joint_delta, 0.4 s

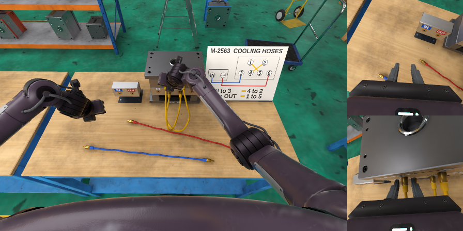R joints 43 0 -34 58 -32 -54 72, 693 39 990, 52 26 -82, 0 -95 -31, 32. L joints 26 61 -33 109 -71 -45 125, 514 333 1010, 45 12 -88, 26 -97 0, 32. Torso joints 870. Base. Head 0 56. Camera 128 3 1569, 55 0 -83, 0 -100 0

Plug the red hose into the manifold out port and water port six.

R453519530612452437530500 L470460470481650409486500 B500500500
